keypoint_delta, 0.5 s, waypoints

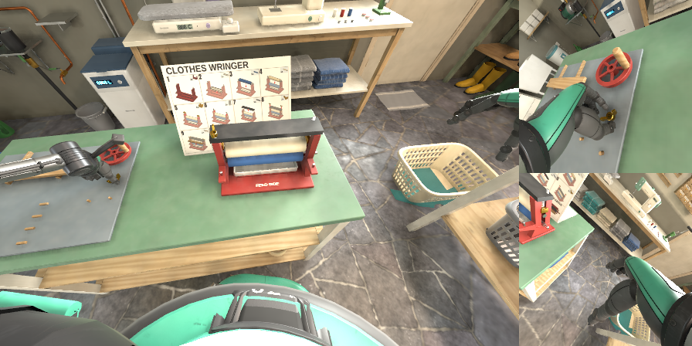R 479 293 303, -1 100 0, -26 0 97, 96, tips 15 -12 123, 21 106 124, 4 106 125, -13 107 122, -28 104 102. L -503 520 349, 0 100 0, 77 0 -63, 15, tips 15 -26 124, 15 -67 126, 6 -44 74, -10 -40 66, -21 -39 59. Base. Head 6 50. Camera 546, -1 82 58, 100 1 0

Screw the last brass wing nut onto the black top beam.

R500500500t500500500r500500500 L500502499488501511511501492t500493500i501510500m500500499r500499499l499500500 B500500500
